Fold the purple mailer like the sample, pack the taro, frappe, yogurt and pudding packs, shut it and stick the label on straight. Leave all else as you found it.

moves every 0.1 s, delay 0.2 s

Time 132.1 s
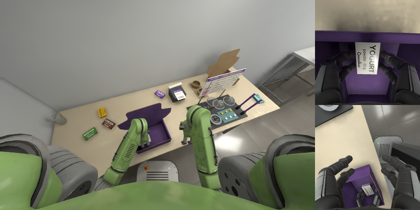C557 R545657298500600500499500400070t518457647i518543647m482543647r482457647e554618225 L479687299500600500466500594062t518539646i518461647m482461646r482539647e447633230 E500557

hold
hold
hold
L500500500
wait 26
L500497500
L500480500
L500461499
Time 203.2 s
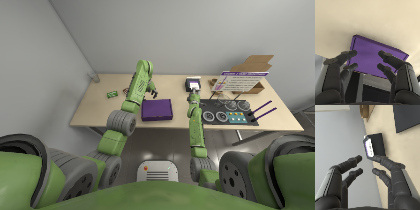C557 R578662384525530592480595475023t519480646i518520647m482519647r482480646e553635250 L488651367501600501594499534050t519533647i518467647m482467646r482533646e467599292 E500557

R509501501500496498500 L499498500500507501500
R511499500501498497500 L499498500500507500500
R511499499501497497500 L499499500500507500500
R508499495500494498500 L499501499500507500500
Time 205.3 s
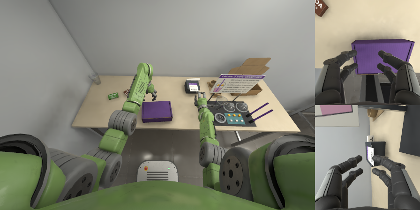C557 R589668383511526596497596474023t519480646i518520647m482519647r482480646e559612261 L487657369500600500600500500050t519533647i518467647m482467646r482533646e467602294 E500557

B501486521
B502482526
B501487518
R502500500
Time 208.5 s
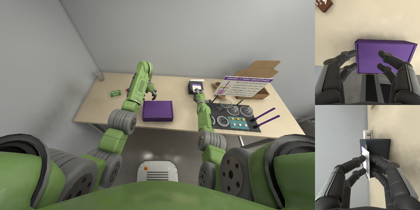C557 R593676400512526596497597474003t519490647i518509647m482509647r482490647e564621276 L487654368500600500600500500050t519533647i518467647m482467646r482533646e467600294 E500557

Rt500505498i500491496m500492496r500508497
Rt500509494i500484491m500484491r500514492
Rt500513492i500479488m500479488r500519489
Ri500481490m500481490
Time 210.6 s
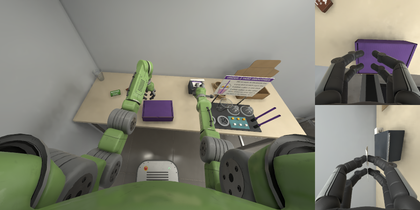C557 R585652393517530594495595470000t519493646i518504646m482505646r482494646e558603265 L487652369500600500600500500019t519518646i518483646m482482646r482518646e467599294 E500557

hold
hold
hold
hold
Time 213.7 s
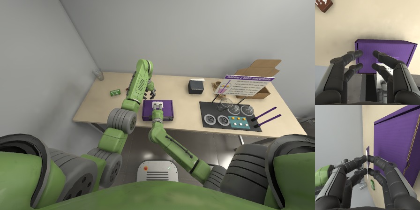C557 R504653346502540592499592460000t519493646i518504646m482505646r482494646e557608238 L487651369500600500600500500022t519519646i518481646m482481647r482519647e467599295 E500557

R500499499
hold
hold
hold
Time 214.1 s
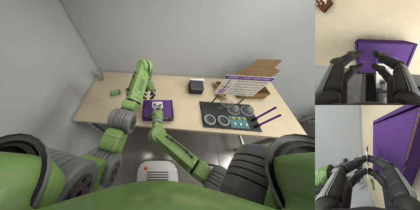C557 R504653346501540592499592460000t519493646i518504646m482505646r482494646e557608238 L487651369500600500600500500022t519519646i518481646m482481647r482519647e467599295 E500557

hold
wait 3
R500507499500501500500 L514501498
R500515500 L528504497
R501518501500502500500 L532505496
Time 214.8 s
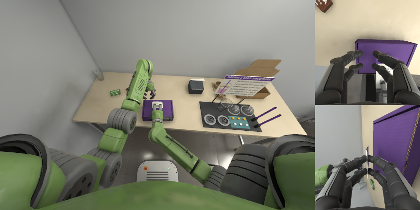C557 R504654346501540592499592460000t519493646i518504646m482505646r482494646e557608238 L487652369500600500600500500022t519519646i518481646m482481647r482519647e467599295 E500557

R502517501499502500500 L531505496500501500500
R501514500494501500500 L524508494
R500511500490500500500e500520499 L515511492e506479495
R499508500486500500500e498520501 L508513490
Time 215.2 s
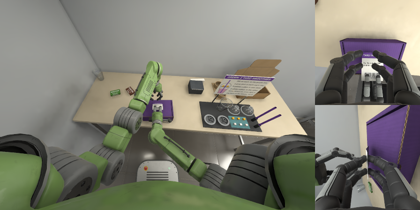C557 R504661346504541591498591459000t519493646i518504646m482505646r482494646e555611239 L499654368500600500600500499022t519519646i518481646m482481647r482519647e473599296 E500557

R499505500484500500500e494505505 L504512490
R500504500484500500500e491497508 L501512493
R499503500484500501500e490498510 L500511496
R500503501483500501500e494500506 L500511496e500491498
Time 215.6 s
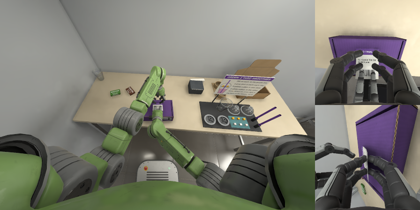C557 R504665347504560580498580440000t519493646i518504646m482505646r482494646e554616240 L504660364500600500600500499022t519519646i518481646m482481647r482519647e474596293 E500557

R500503501484500500500 L500511496
R499501500490500500500 L500513496
L499517496
L499513498
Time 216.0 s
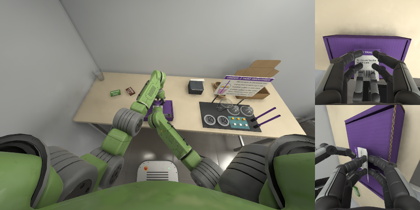C557 R504669347503577564497564424000t519493646i518504646m482505646r482494646e550616245 L504666362500600500600500499022t519519646i518481646m482481647r482519647e474595292 E500557

L500510498
L500508498
L499507498e500508499
hold
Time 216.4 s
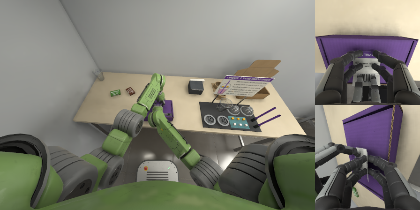C557 R504669347503578563497563423000t519493646i518504646m482505646r482494646e549616246 L505670362500600500600500499022t519519646i518481646m482481646r482518646e474598292 E500557

Rt500513494i500484492
R500500500500500500500 Lm500500501
Lr500501501
Li500499501m500500501
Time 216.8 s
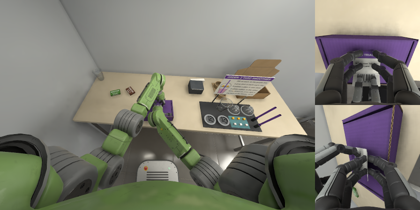C557 R504668347503578563497563422000t519493646i518504646m482505646r482494646e549615246 L505669363500600500600500499022t519519646i518482646m482481646r482519646e474598292 E500557

hold
R500500500 Li500498501
Lm500499501r500501501
hold
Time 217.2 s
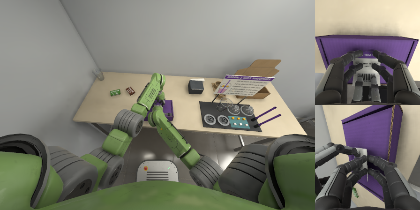C557 R504669347503578563497563422000t519493646i518504646m482505646r482494646e549616247 L505669363500600500600500499021t519519646i518482646m482482646r482519646e474598292 E500557

Rt500512494i500485492m500483490r500516491
Rt500511493i500486492m500484490 Lt499500501m500499502
Rt500504497i500494497m500493496r500507496 Li500497502r500502501
Rt500498500i500502500m500502500r500498500 Lm500498502
R500499499t500497500i500503500m500503500r500497500
Rt500497500i500503500m500504500r500496500 Lm500498501
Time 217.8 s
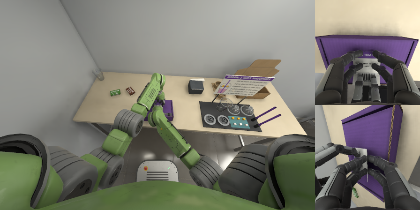C557 R504669347503578563497563422000t519493645i518505646m482505646r482494645e549616247 L505669363500600500600500499022t518519647i518482646m482482647r482519647e474598293 E500557

Rt500497500i500503500m500504500r500496500
Rt500497500i500503500m500503500r500496500
Rt500496501i500507501m500506501r500496501 Lt501500500m500497501
Rm500506501 Li500497501
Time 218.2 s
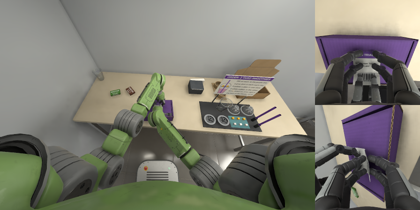C557 R504669347503578563497563422003t519489645i518508646m482509646r482490645e549616247 L505669363500600500600500499021t518519647i518482647m482482647r482519647e474598293 E500557

R500497495m500505500
R499494489i500501500 Lt500501500i500496501
R499493484
R499494482m500501499e508504489 Le500502500
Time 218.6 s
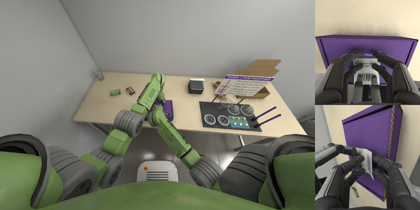C557 R504669347503578563497563423012t519486646i518514647m482514647r482487646e549616247 L505669363500600500600500499021t519519647i518481647m482482647r482519647e474598292 E500557

R499495482m500500499
R499498483500500500500
R499498488 Lm500498500
R499499493 Lt500502500r500501500
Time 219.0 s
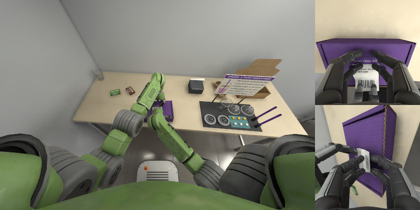C557 R504665341503577563497563423013t519486646i518514647m482514647r482486646e552615243 L504668363500600501600500499022t518518647i518481646m482481647r482519647e474597292 E500557

Rm500501500
hold
hold
R500500500 Lt500501501
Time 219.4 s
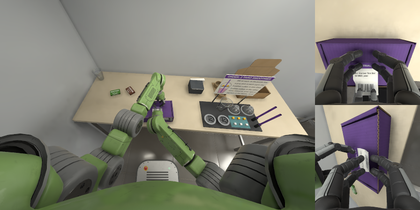C557 R504665338503577563497564423013t519486646i518514647m482515646r482486646e554615241 L505669363500600501600500499022t518519646i518481646m482480646r482519647e474597292 E500557

R500502502500501500500i500499500m500501500 Lt500498500i500503500m500504499r500496499
R500502503t500505500i500494500r500504500 Lt500494498i500509498m500509497r500490497
Lt500491497i500513496m500514496r500486496
Rt500505500i500494500r500505500 Lt500493498i500511497m500509497r500491497
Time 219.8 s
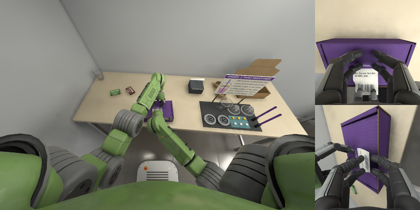C557 R504666338504577563496563423013t519486646i518514647m482515646r482486646e553615242 L505669363500600501600500499022t518519646i518481646m482480646r482519646e474597292 E500557

Rt500505500i500494499r500505500 Lt500498500i500503500m500502500r500499500
Rt500501500i500497499m500498500r500502500 Lt500506502i500490503m500490503r500511503
Rt500503498i500493497m500493498r500505497 Lt500508503
Rt500505497i500491496m500490497r500508496 Lt500509504i500490503
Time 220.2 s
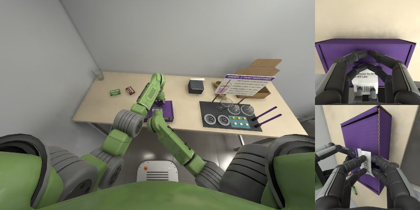C557 R504666338504577563496563423001t519491647i518508647m482516646r482491647e553615241 L505669363501600501600499499006t518513644i518492643m482492643r482508643e474598292 E500557

Ri500492496r500507496 Lt500508503i500491503m500494502r500506502
Rt500506498i500492496m500494498r500505498 Lt500508503i500492503m500495502r500505502
Lt500508503i500492503m500496502
Lt500508502i500492502m500496501
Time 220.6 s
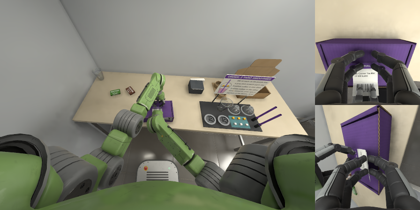C557 R504666338504577563496563423000t519492646i518506646m482509645r482495645e553616242 L505669363501600501600499499015t518516645i518485645m482483645r482517646e474598292 E500557

Lt500507502i500492502m500496501r500503501
Lt500507502
Li500493502
Li500493502
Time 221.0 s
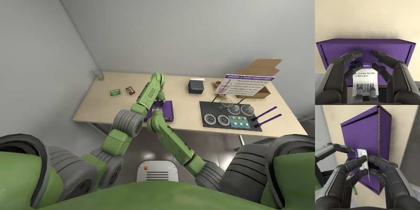C557 R504666339504577563496563423000t519493646i518506646m482508644r482495644e553616242 L505669363501600501600499499022t519519647i518482646m482481646r482519647e474598292 E500557

R500500500 Lm500498501
hold
R500500500 Lt500505502
hold
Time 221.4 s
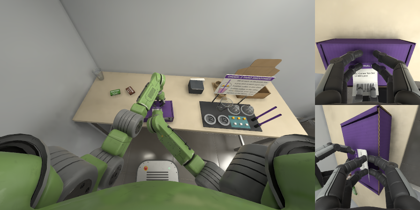C557 R504666339504577563496563423000t519493646i518506646m482508644r482495644e553616242 L505669363501600501600499499023t519520647i518481646m482480647r482519647e474598292 E500557

hold
L499500498499499500500i500494502r500501500
L498495498t500505501m500499501
R500499501 L498491499499499501500m500501500r500499500
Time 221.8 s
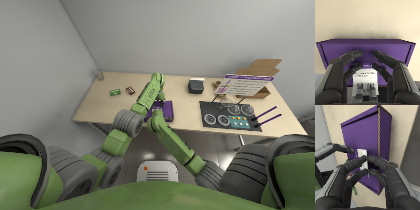C557 R504666339504577563496563423000t519493646i518506646m482508644r482495644e553616242 L505669363501600501600499499023t519520647i518480646m482480647r482520647e474598292 E500557

R500499503500501500500 L499489500t500497498i500503499
R501499506 L500490500500499500500t500495498i500505498m500502499
R501499508500501500500 L500494500i500505499r500499500
Li500503499
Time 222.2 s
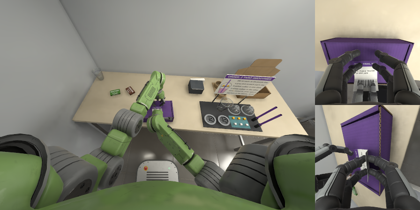C557 R504666339504578563495563423000t519493646i518505646m482508644r482495644e553616242 L504666362500600500600500501032t519524648i518475648m482480647r482520647e474596291 E500557

R500500501 Lt500499500
Rt500506497i500493497m500496498r500503499
hold
R500499499502500500500 L500498500
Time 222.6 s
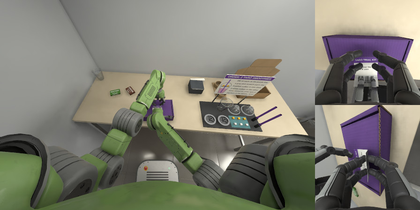C557 R505666341505578563495563422000t519493646i518505646m482508644r482495644e552616243 L504664363500600500600500501023t519520646i518480647m482481647r482519647e474595292 E500557

R499495500506500500500 L500494503
R500491500510500500500e502501497 L501490506e502502506
R500489501512501499500e504499496 L501488507e502504507
R500489502513501499500 L501488507
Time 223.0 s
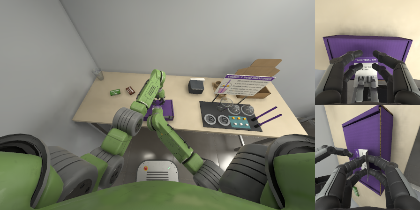C557 R505665342505575566495566425000t519493646i518505646m482508644r482495645e552616242 L504663364500600500600500501023t519519646i518481646m482481647r482519647e474595293 E500557

R500488503514500499500 L500488507
R500489502513500499500 L499489507
R500492500508500500500 L499493504
R500498499
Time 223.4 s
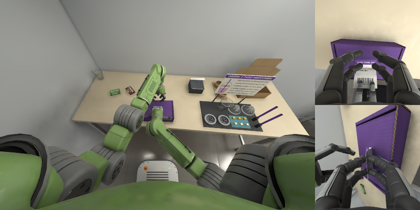C557 R505659343506561579495579439000t519493646i518506646m482508644r482495645e555616239 L505657367500600500600500501023t519519646i518481646m482481647r482519647e475593295 E500557

hold
R499500500501500499500 L500499499
hold
R500500499500500500500
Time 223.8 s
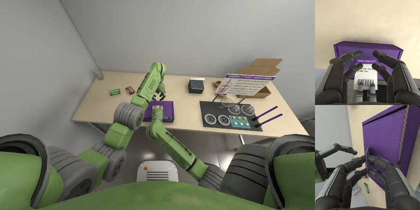C557 R505657344506556583495583444000t519493646i518505646m482508644r482495645e556617239 L505656368500600500600500501023t519519646i518481646m482481647r482519647e475592297 E500557

hold
hold
hold
Le500496501
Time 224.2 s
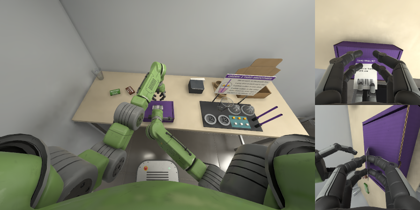C557 R505657344507555583496583445000t519493646i518505646m482508644r482495645e556617239 L505656368500600500600500501023t519519646i518481646m482481647r482519647e475592297 E500557

hold
hold
R501496499505501499500 L501495500503502500500
R502491500513504499500 L504486503506504500500e501495494
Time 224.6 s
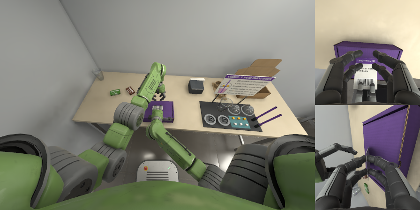C557 R505658344507555583496583445000t519493646i518505646m482508644r482495645e556617239 L505657368500600500600500501023t519519646i518481646m482481647r482519647e475592297 E500557

R502498502513503499500 L504489500505504500500e501497494
R500511505509501499500e500508500 L502499495e500506495
R500517505501501500500e495505504 L500506492e499507494
R500515502492500501500e494500504 L499510490e498504492
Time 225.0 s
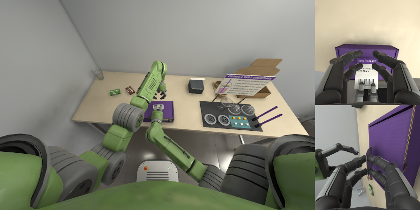C557 R506656345510543590495590458000t519493646i518505646m482508644r482495645e557619238 L506652369500600506600500497023t519519646i518481646m482481647r482519647e475590295 E500557

R500512501485500502500e493496505 L499513489e498507491
R500509501482500502500 L500514489
R499506502482500502500 L500514491
R499504502482500502500 L499515493
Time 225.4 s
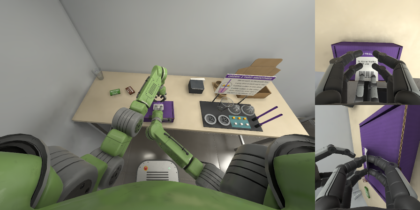C557 R506663346510555583493584446000t519493646i518505646m482508644r482495645e555619240 L506657365500600506600500497023t519519646i518481646m482481647r482519647e474593291 E500557

R500502501486500501500 L499516494
L499517495
R500500499 L500514496
L500510498
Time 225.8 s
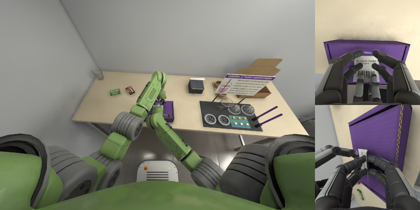C557 R506665347508571570492570429000t519493646i518505646m482508644r482495645e550616245 L506663363500600506600500497023t519519646i518481646m482481647r482519647e474598289 E500557

L500508499
L499510499r500501500e500502501
L498511498
L498511498
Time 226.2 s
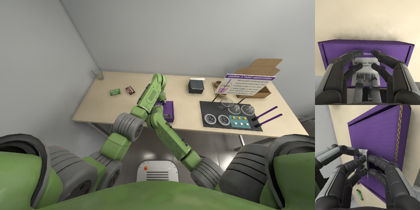C557 R506666347508572569492569428000t519493646i518506646m482508644r482495645e550616245 L506667363501600506600500497023t519519646i518481646m482480646r482518646e474600289 E500557

hold
L499510498m500500502r500501502
R500500500
hold
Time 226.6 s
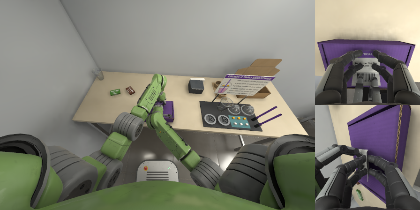C557 R506666348508572569492569428000t519493646i518506646m482508644r482495645e550616246 L506668363501600506600500497023t519519646i518481646m482481645r482519645e474599290 E500557

Lm500500502
Lr500502502
Lm500500502
R500498499t500503498i500496498m500498499r500502499
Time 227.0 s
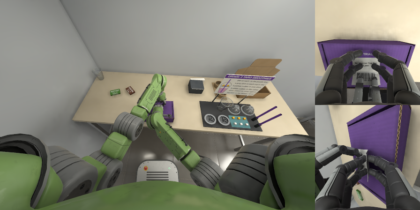C557 R506667348508572569492569428000t519493646i518506646m482508644r482495645e550616246 L506668363501600506600500497023t519519646i518481646m482481646r482518646e474599290 E500557

R500497499t500501500i500499500m500499500r500500501 L499511498m500500502r500502502
R499496499t500499500i500501500m500501500r500499500e500500499 Le499501498
Rt500498500i500501500m500502500r500498500e500500500 L499512498m500500502
Rt500497500i500502499m500502500r500497500 Lm500500502r500503502
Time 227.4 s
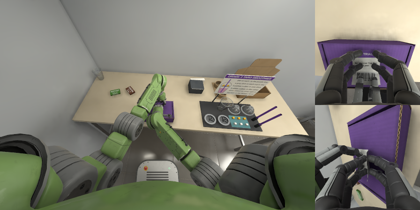C557 R506666348508572569492569428000t519493646i518507647m482509645r482494646e550616246 L506668363501600505600500497023t519519646i518481646m482481646r482518646e474599290 E500557

Rt500496500i500502499m500502500r500496500 L499513498m500500503
Rm500502499
Ri500500498
Rm500501499 L499514498r500503502
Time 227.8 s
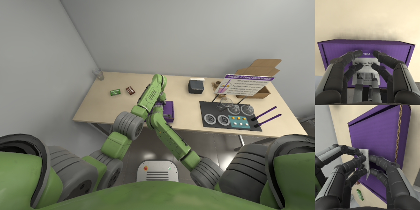C557 R506666348508572569492569428005t519489646i518511647m482512645r482491645e550617246 L506668363500600506600500497023t519519646i518481646m482481646r482518646e474599290 E500557

Ri500499498
Rm500499500 Lr500504502
R500499499i500498498
R500499497i500497498
